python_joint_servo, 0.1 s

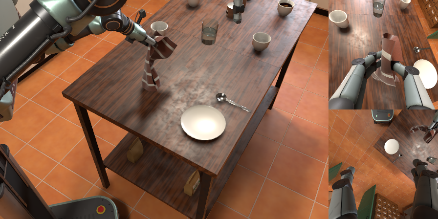R joints 111 -20 5 8 -115 -68, 623 -14 592, 0 0 -100, 0 100 0, 126, tips 0 -75 146, 12 74 147, -12 74 147. L joints -6 19 122 -1 -79 133, 511 357 211, 61 25 -75, 53 -84 14, 0, tips 0 12 146, 12 -6 148, -12 -6 148. Torso joints 941. Camera 357 -608 951, 13 64 -76, 98 -21 -1
right.servo_j([1.929, -0.357, 0.096, 0.134, -2.001, -1.179])
right.gripper.move(0.126)
right.move_thumb(0.000, -0.075, 0.146)
right.move_index(0.012, 0.074, 0.147)
right.move_middle(-0.012, 0.074, 0.147)
left.servo_j([-0.097, 0.328, 2.124, -0.020, -1.379, 2.322])
left.gripper.move(0.000)
left.move_thumb(0.000, 0.012, 0.146)
left.move_index(0.012, -0.006, 0.148)
left.move_middle(-0.012, -0.006, 0.148)
torso.move(0.941)

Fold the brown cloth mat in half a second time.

right.servo_j([1.926, -0.357, 0.101, 0.133, -2.004, -1.178])
left.servo_j([-0.157, 0.478, 2.095, 0.112, -1.305, 2.450])
left.move_thumb(0.000, -0.008, 0.137)
left.move_index(0.012, 0.010, 0.141)
left.move_middle(-0.012, 0.011, 0.140)
